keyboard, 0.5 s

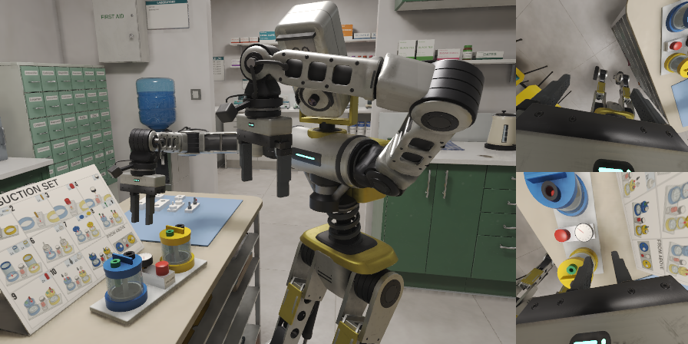R -313 364 920, -6 99 -14, -93 -1 37, 34. L 8 188 651, 0 100 0, -53 0 84, 110. Base. Camera 520, 0 25 97, 100 1 0

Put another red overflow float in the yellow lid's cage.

R> f15 w121 i2 q5 l1
